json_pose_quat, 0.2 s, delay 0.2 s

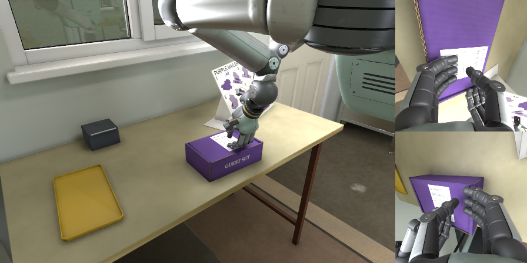R 526 -44 99, 8 48 -87, -2 -87 -48, 8, tips 0 -14 145, 23 12 147, 0 12 146, -23 10 146. L 469 38 97, 50 -2 -87, 86 -6 50, 15, tips 0 18 145, 23 -15 146, 0 -15 146, -23 -14 146. Base. Camera -101 609 544, 72 -52 -46, -60 -80 -2
{"right": {"position": [0.526, -0.044, 0.099], "rotation": [0.249, -0.967, 0.021, -0.037], "gripper": 0.008, "thumb": [0.000, -0.014, 0.145], "index": [0.023, 0.012, 0.147], "middle": [0.000, 0.012, 0.146], "ring": [-0.023, 0.010, 0.146]}, "left": {"position": [0.469, 0.038, 0.097], "rotation": [0.185, 0.706, 0.660, 0.180], "gripper": 0.015, "thumb": [0.000, 0.018, 0.145], "index": [0.023, -0.015, 0.146], "middle": [0.000, -0.015, 0.146], "ring": [-0.023, -0.014, 0.146]}, "base": [0.000, 0.000, 0.000]}

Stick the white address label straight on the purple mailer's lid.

{"right": {"position": [0.526, -0.045, 0.092], "rotation": [0.249, -0.968, 0.021, -0.038], "gripper": 0.014, "middle": [0.000, 0.019, 0.149], "ring": [-0.023, 0.028, 0.151]}, "left": {"position": [0.455, 0.039, 0.091], "rotation": [0.181, 0.707, 0.660, 0.178], "gripper": 0.026, "thumb": [0.000, 0.018, 0.144], "index": [0.023, -0.023, 0.148], "middle": [0.000, -0.025, 0.149], "ring": [-0.023, -0.028, 0.149]}}
